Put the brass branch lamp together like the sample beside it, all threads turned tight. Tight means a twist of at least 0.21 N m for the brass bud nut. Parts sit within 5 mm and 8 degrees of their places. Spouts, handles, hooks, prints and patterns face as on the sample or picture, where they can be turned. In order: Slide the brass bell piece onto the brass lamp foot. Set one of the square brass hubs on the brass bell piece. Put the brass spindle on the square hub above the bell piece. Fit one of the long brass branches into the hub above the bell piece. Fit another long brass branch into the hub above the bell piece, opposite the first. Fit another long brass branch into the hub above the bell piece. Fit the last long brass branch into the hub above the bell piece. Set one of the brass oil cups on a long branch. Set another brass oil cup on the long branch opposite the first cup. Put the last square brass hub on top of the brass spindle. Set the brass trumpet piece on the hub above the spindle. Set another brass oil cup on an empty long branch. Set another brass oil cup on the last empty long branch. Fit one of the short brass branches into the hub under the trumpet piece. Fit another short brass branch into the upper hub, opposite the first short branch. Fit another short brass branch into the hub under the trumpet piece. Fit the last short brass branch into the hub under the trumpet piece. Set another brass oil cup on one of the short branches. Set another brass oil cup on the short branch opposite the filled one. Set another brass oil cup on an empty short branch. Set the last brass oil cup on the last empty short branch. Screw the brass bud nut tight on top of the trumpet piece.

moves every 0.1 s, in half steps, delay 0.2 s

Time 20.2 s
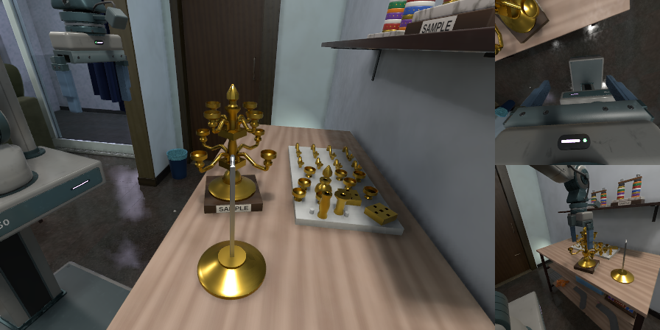C527 R428532376500600500465500406110e342454385

hold
R500494500
R500482500e500482500
R500466500e500464500
R500452500e500454500
R499446498e498456501
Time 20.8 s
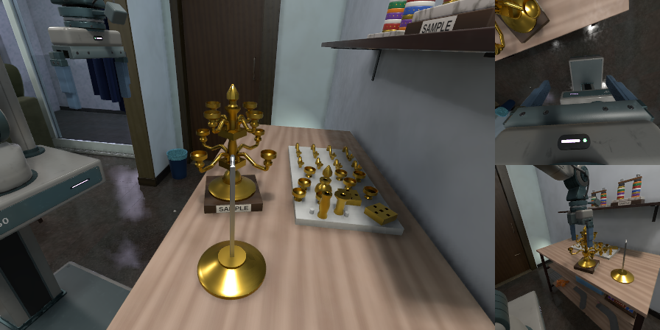C527 R428529376501600500465500406110e342453385

R500450500e498458501
R500458500e500458500
R500462500e502458499
R500464500e502458499
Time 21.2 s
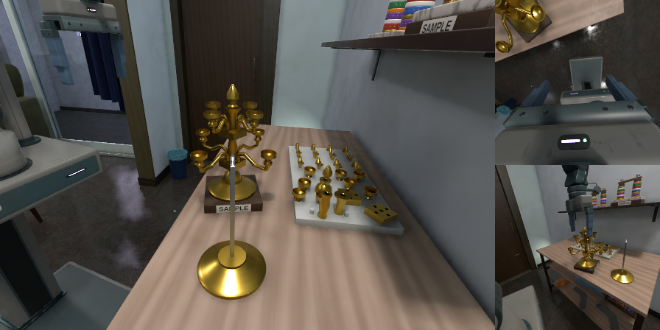C527 R428518376501600500465500406110e342443385

R500474500e502462499
Re502478499
hold
hold
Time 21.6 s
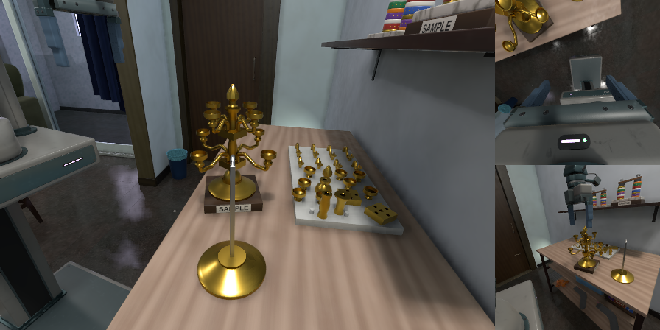C527 R428512376500600500465500406110e342435385

hold
hold
B500500501
B500500505
B500500512
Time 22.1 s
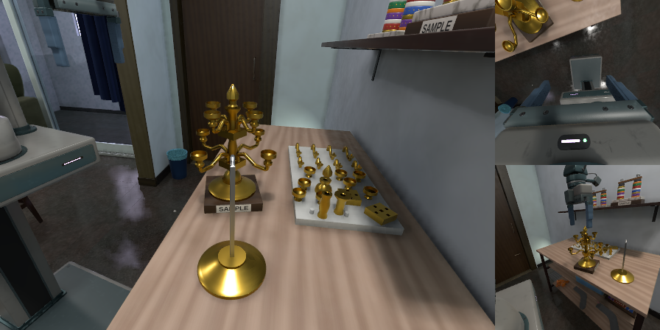C527 R428512376501600500465500406110e343434385

B500500521
B500500529
B500500535
B500500542
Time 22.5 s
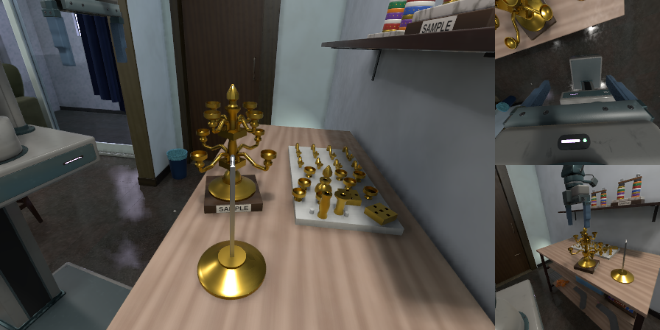C527 R428512380501600500469500405110e343434386

B500500548
R499500503 B500500555
B500500560
B500500566
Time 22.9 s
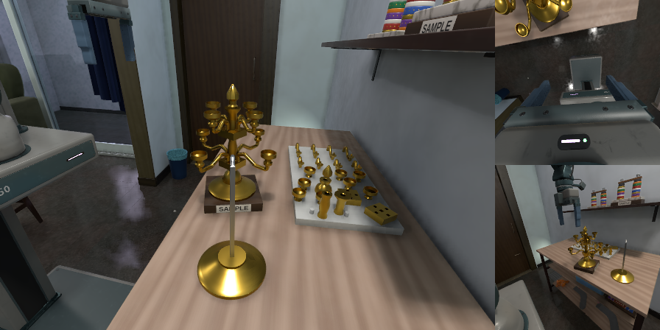C527 R429512393501600500481500402110e343434388

B500500570
B500500575
B500500578
B500500582
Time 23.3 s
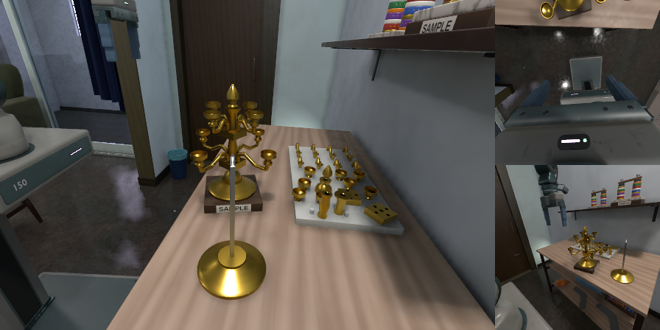C527 R426512414500600500501500400110e343434391

B500500584
B500500586
B500500587
B500500587
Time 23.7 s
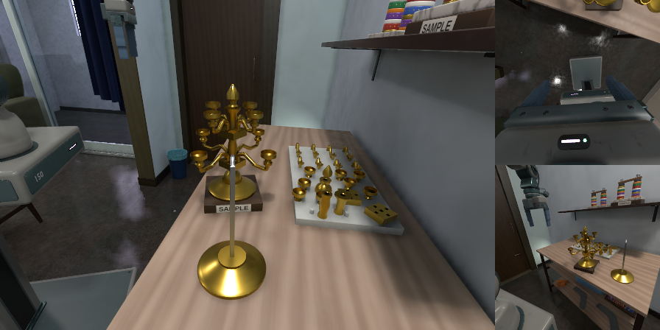C527 R417512437500600500525500403110e343434395

B500500586
B500500585
B500500584
B500500581
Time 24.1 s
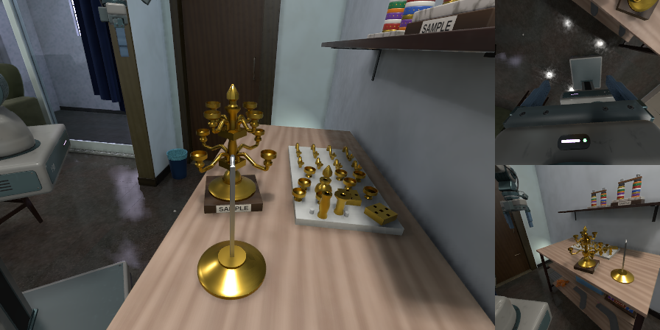C527 R403512459500600500548500412110e341434399

B500500578
B500500574
B500500570
B500500564
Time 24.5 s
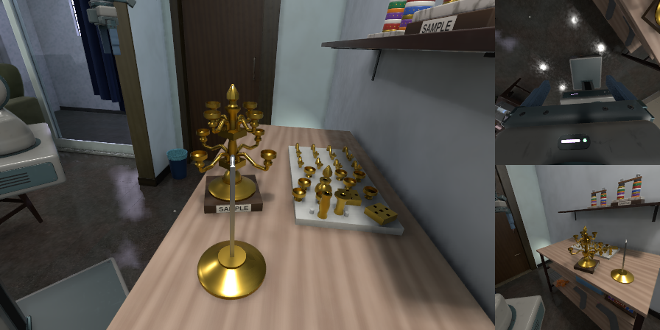C527 R384512475500600500567500426110e338434402

B500500558
B500500552
B500500546
B500500540
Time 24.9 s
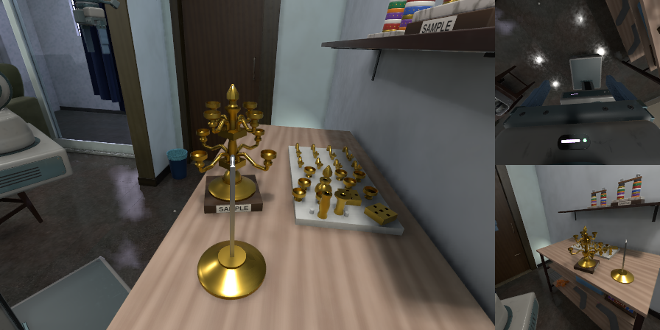C527 R368512484500600500580500440110e336434404

B500500533
R502498499 B500500525
B500500517
R503500501 B500500510
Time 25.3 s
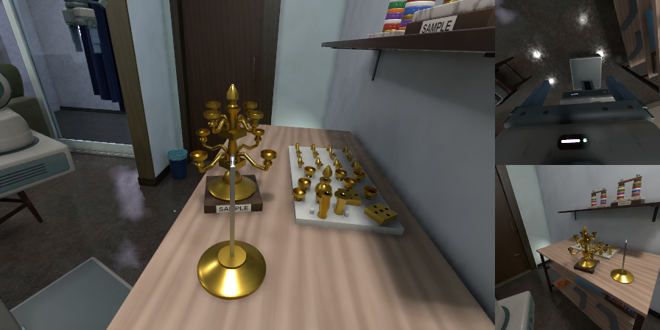C527 R357512488500600500586500449110e334434406

B502500504
B509500500
B520500499
B533500499
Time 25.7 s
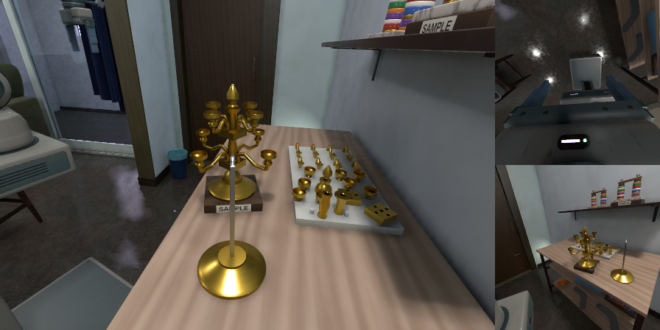C527 R355512489500600501587500451110e333434406

R502502503 B544500499
B553500499
B560500500
B565500500
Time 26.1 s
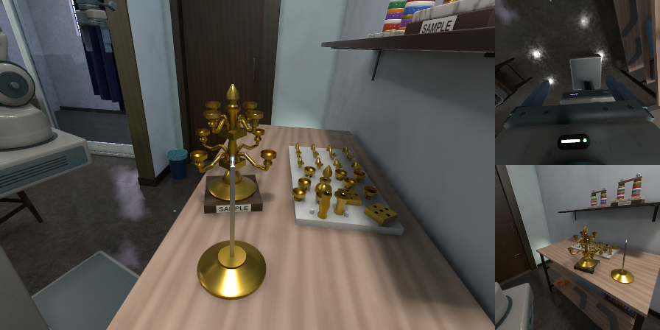C527 R362512502500600501587500451110e339434417

B567500500
B566500500
B563500500
B558500500
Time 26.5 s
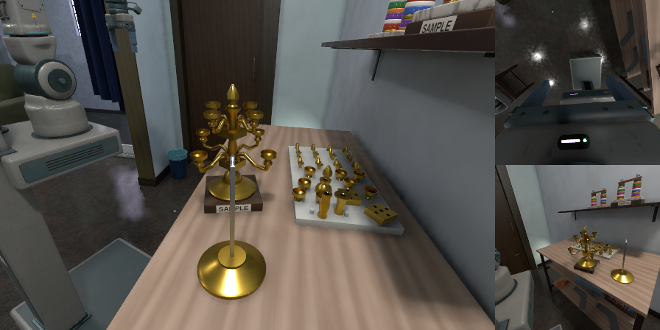C527 R376512526500600500587500451110e353434440

B551500500
B542500500
B531500500
B519500500
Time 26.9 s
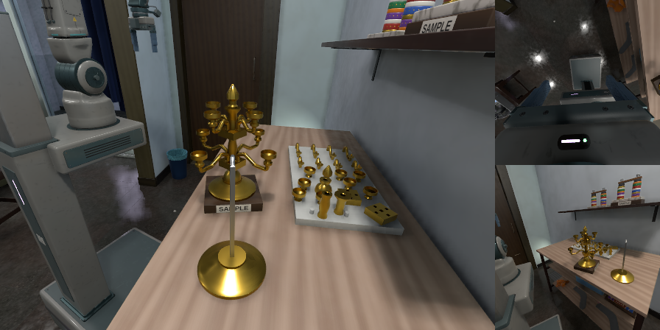C527 R388512547500600500587500451110e365434462

B507500499
B502500495
B504500487
B509500477
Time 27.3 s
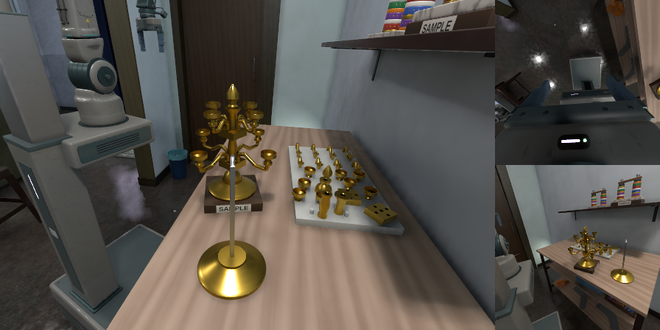C527 R392512553500600500587500451110e370434470

R504502502 B513500467
R503500501 B516499459
B519499452
R503500501 B522499446
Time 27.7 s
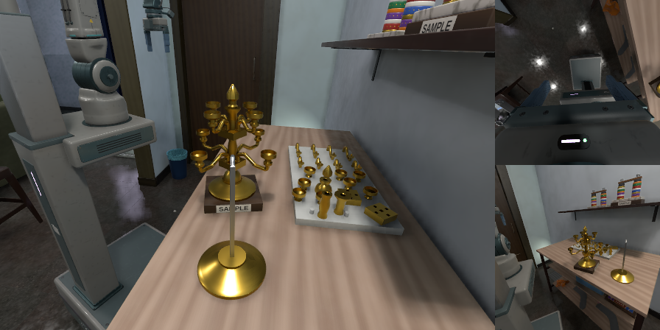C527 R401512554500600500584500445110e372434472

B524499440
B526498433
B528498427
R502500499 B530498424
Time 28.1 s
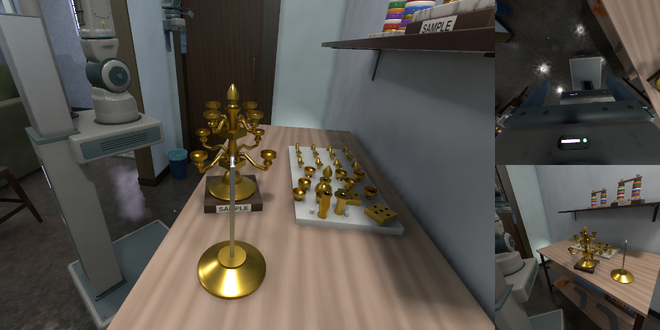C527 R422512554500600500573500432110e380434478

B532498421
B533497418
B533497415
R502500499 B533497416
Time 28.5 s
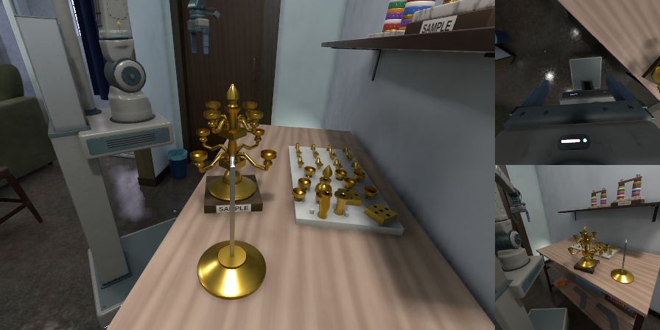C527 R451512548501600500556500417110e392434484

B533497418
B533497419
B532497420
B530497424
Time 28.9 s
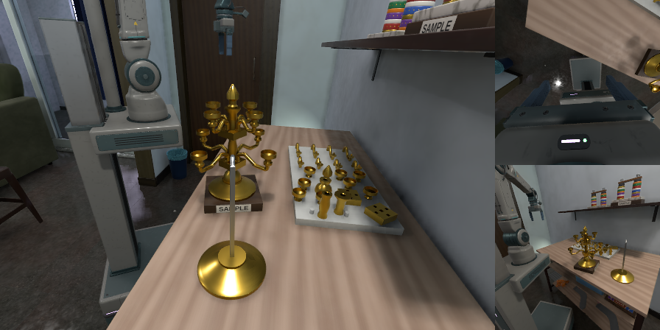C527 R480512535500600500533500406110e407434487

B528497429
B527498435
B525498441
B522498446
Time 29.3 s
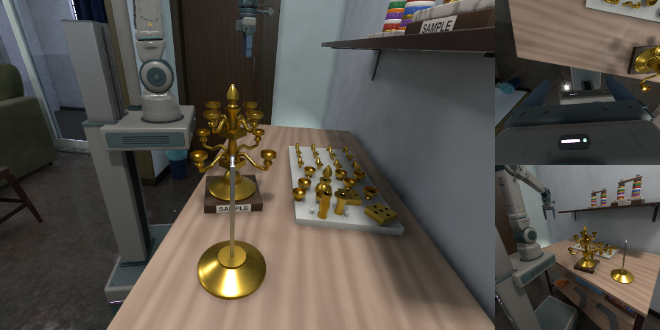C527 R503512516500600500511500401110e421434486

R498500501 B519498451
B516498460
B512499468
B509499477
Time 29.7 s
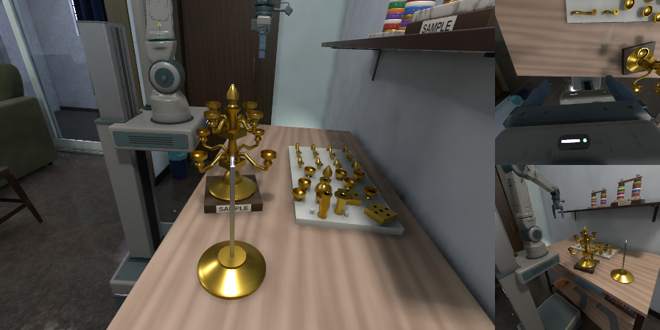C527 R516512501500600500495500400110e431434484

B506499484
R498498501 B503499491
hold
hold
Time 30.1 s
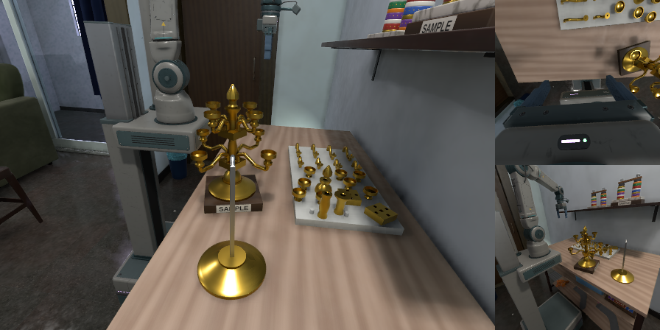C527 R521512495500600500490500401110e436434482

R500500500
hold
hold
hold
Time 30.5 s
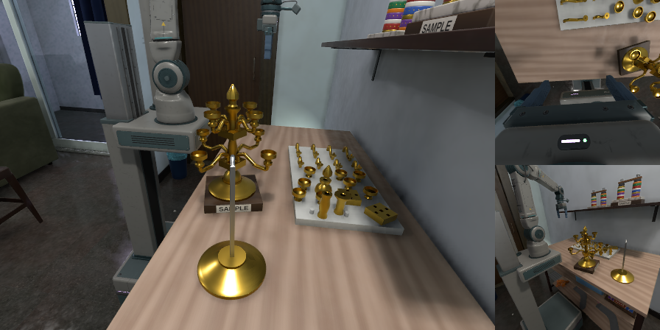C527 R521512495501600500489500401110e436434482

R502488496 B500500500
R508474487
R523462466
R538462441501496497500
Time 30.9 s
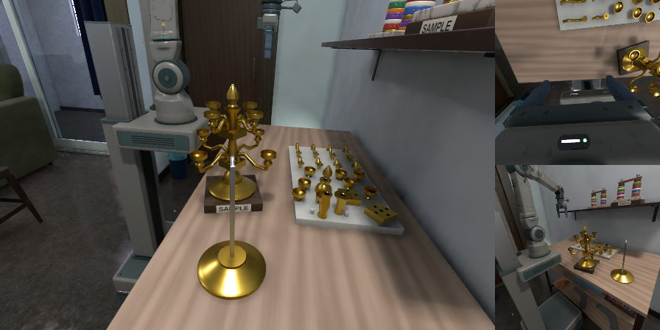C527 R521510494501600500489500401110e436434482

R555482413499486491500
R563510396499476484500
R563540393499466477500
R560560398501460473460
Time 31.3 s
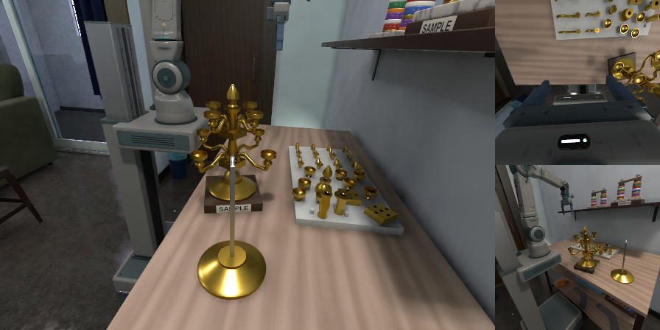C527 R530505480505600500496500400110e440434481

R552576405503458472460
R550586412504456471460
R544592418507456471481
R540596423510458472500
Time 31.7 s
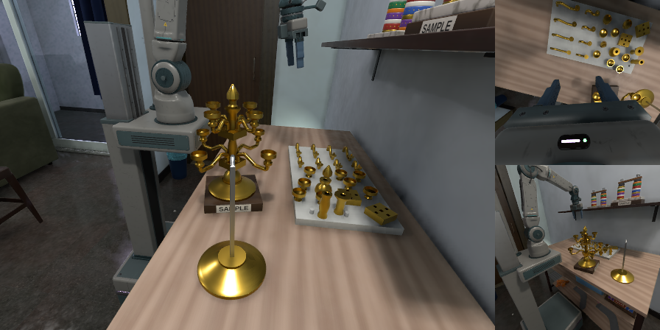C527 R543518459522597506525500403057e447435478

R538600427513458472500
R536602428514458474500
R533604430517458475500
R531606434518458476500
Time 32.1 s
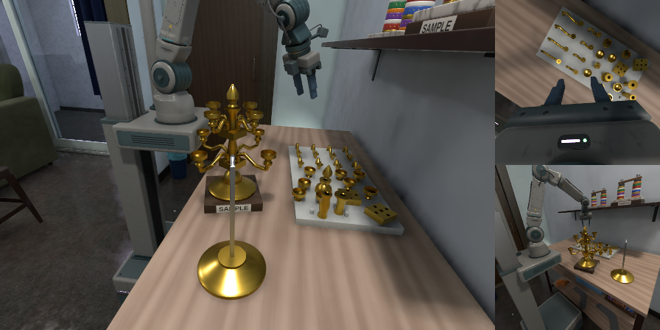C527 R551538443536590523554500416051e462439468

R528606438518462481500
R527606439516466485500
R525608436511478488500
R523608434
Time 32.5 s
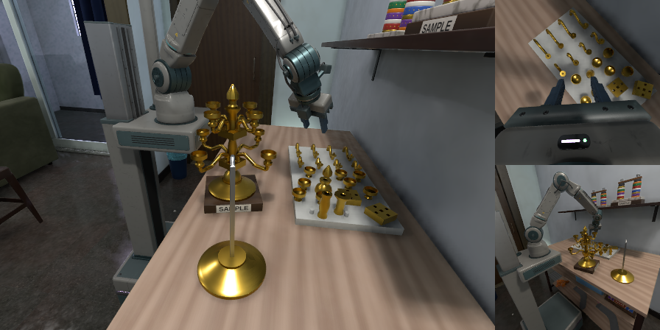C527 R558561429539580546576500435051e480454445

R522598440502498499500
R519582449
R512556461
R508532476
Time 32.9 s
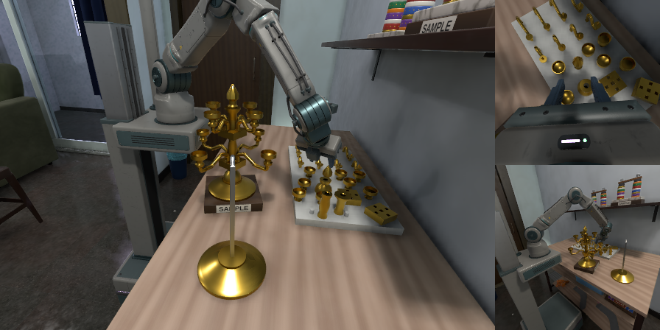C527 R563582416538577552581500441051e490475427

R505514489
hold
hold
hold
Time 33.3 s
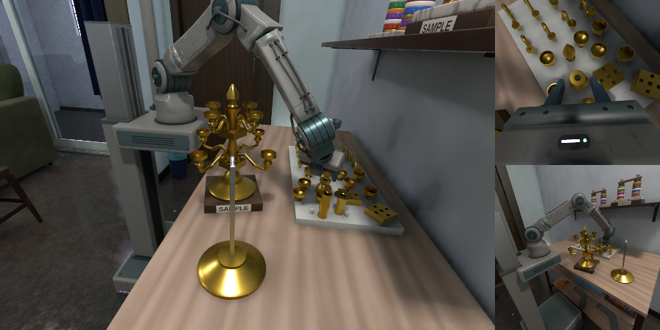C527 R565589411538577552581500441051e493484422

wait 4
R503506505
R507514510
R510524515
R512528514
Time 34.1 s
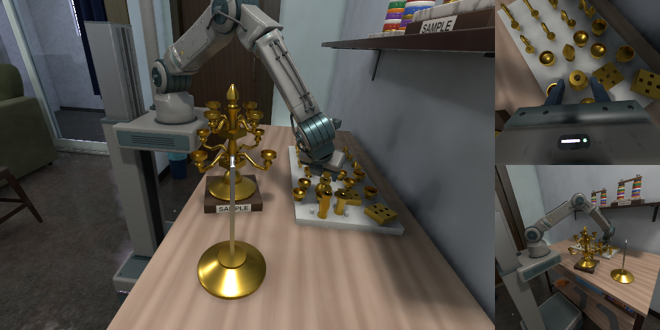C527 R565589411538577551581499441051e493484422

R508526509e514516503
R503518505
R502510503
R501506502
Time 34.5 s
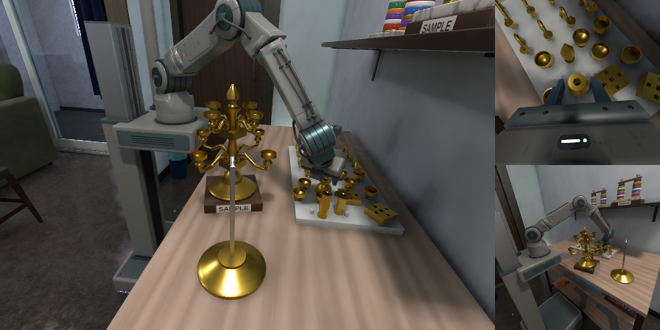C527 R567594414538577551581500441051e496487422

hold
hold
R500500500500500500460
R500500500500500500460
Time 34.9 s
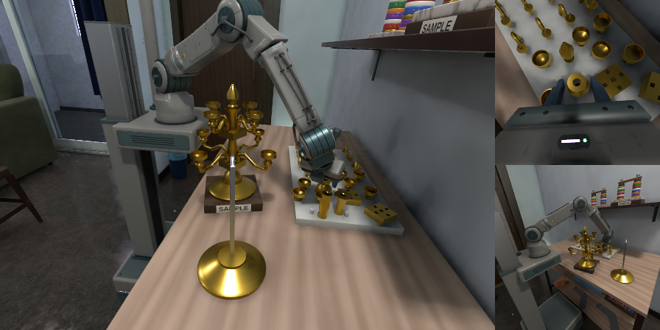C527 R567596414538577551581500441051e496488422

R500500500500500500460
R500498500500500500490
R500498500500500500490
R500498500500500500490
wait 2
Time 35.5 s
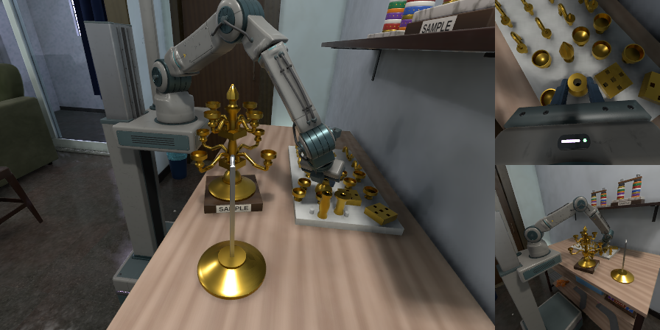C527 R567596414538577551581500441036e496488422

R498488501
R498472501
R496450498
R492430491500502500500
R477412477500510500500
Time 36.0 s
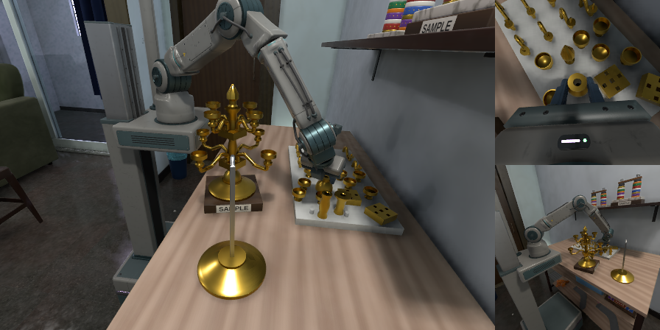C527 R567592414538577551581500441036e496486423

R464400464502518499500
R451400451501526497500
R445406443500530500500e442430522
R439412437500532500500e443438523
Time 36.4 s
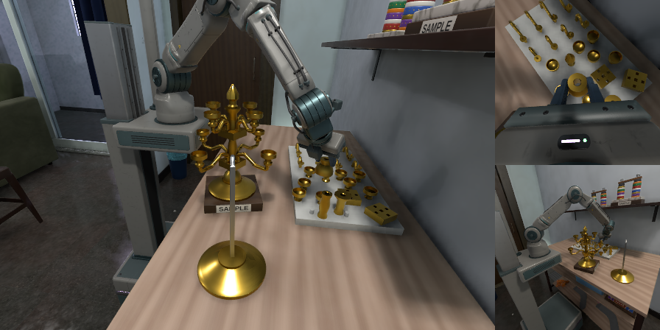C527 R562573409543577548575499433036e488474426

R436418432500532500500
R431424428500532500500
R429428425500532500500
R426434424502532499500
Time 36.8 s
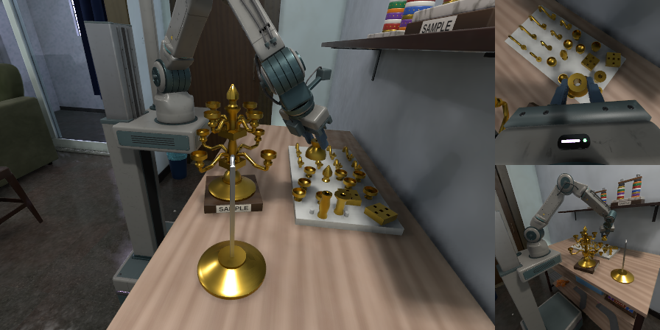C527 R548555395553577536557499418036e476460430

R425440423502532499500
R423444419500532500500
R421448418500534500500
R418454416500534500500
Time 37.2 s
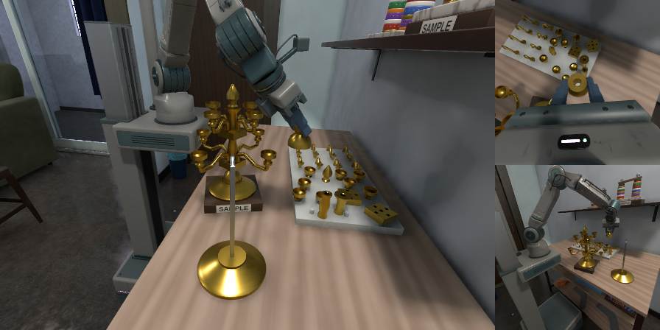C527 R533542378561576523536499407036e465453433

R416460414499532498500
R415466412499524498500
R418472416500518500500
R426482424
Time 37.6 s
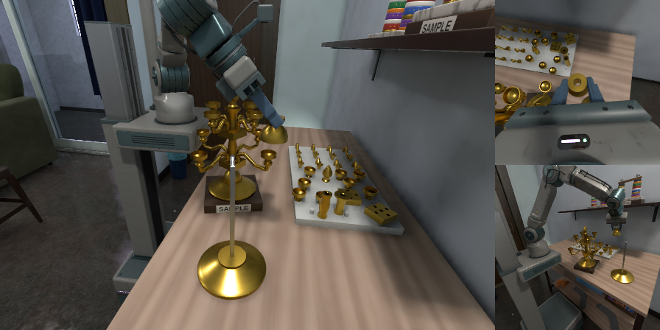C527 R515532360565576507513499401036e457450433

R440488439
R457494457
R473496474
R489498491
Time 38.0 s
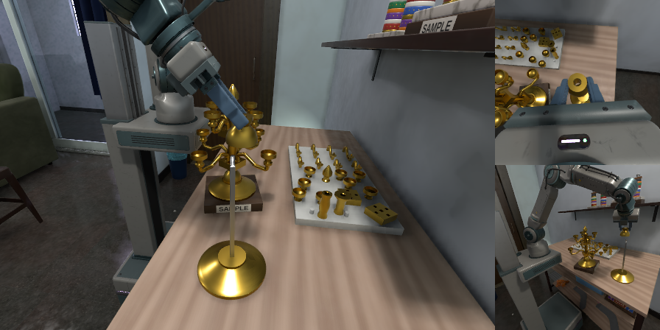C527 R501529345565576504507499400036e453454425

hold
R500498500
hold
R500500500
R500506500500502500500
R500512500
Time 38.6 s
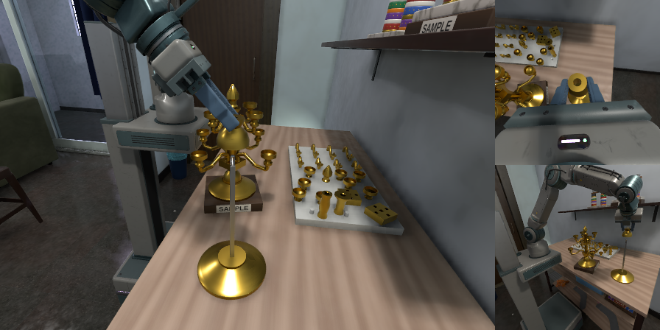C527 R498529343565576504507499400036e451456423

R500518500
R500520500
R500518500
R498516501
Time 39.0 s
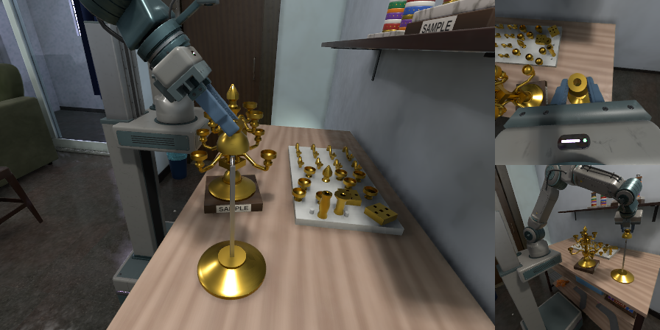C527 R498531342564576503506499400036e452456422

R498520501
R500524500
R500528500
R500532500
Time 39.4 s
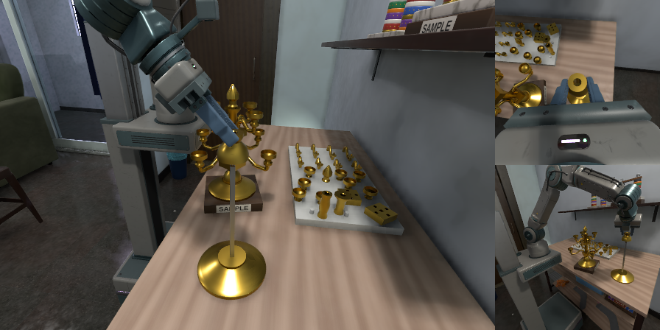C527 R498536342565576503506499400036e452457421

R498544501
R500556500
R500566500
R500572500
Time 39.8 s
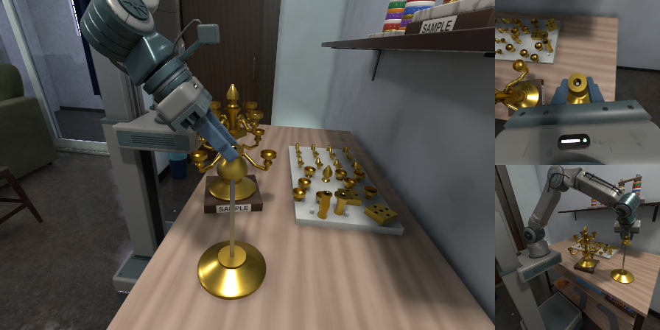C527 R498543342564576503506499400036e452460419

R500576500
R500576500
R500576500
R500576500
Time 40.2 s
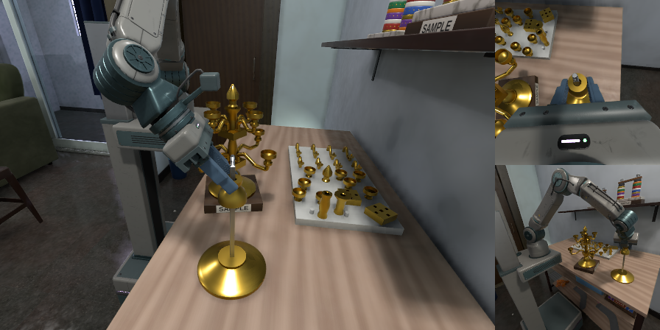C527 R498558342565576503506499400036e453465413

R500576500
R500576500
R500572500
R500568500
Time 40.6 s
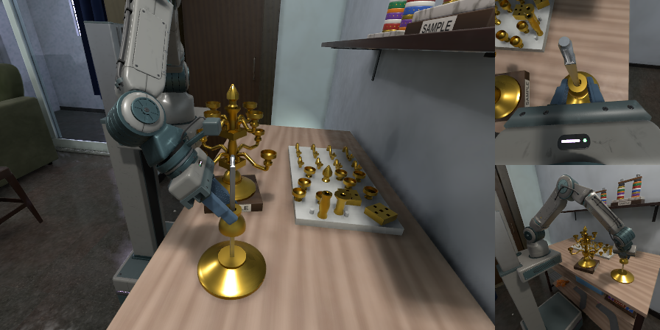C527 R499575342565576503506499400036e453473406

R500552500
R500534500
R500518500
R500512500
